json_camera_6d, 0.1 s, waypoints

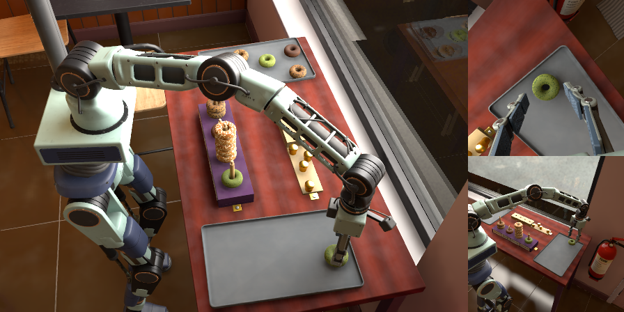R 259 218 1178, 0 64 77, -28 74 -62, 70. Base. Camera 1113, -1 -64 -76
{"arm": {"position": [0.259, 0.218, 1.178], "rotation": [0.961, 0.216, -0.175, -0.278, 0.737, -0.616], "gripper": 0.070}, "base": [0.000, 0.000, 0.000]}

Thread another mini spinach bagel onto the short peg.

{"arm": {"position": [0.260, 0.219, 1.180], "rotation": [0.960, 0.212, -0.183, -0.280, 0.735, -0.617], "gripper": 0.070}, "base": [0.000, 0.000, 0.000]}
